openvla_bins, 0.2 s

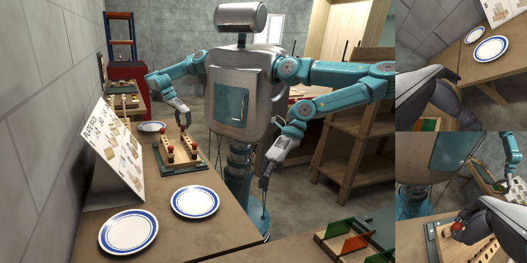R -73 -29 1100, -3 89 45, 83 28 -49, 18, tips 15 30 124, 23 63 125, 6 63 125. L 234 145 715, -1 92 39, 69 -28 67, 96, tips 15 12 123, 21 -106 124, 4 -106 125. Base. Camera 516, 1 -92 -39

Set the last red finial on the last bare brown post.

128 129 129 121 128 127 7 128 128 128 128 128 128 128 128 128 128 128 128 128 128 128 255 128 128 128 128 128 128 128 128 128 128 128 128
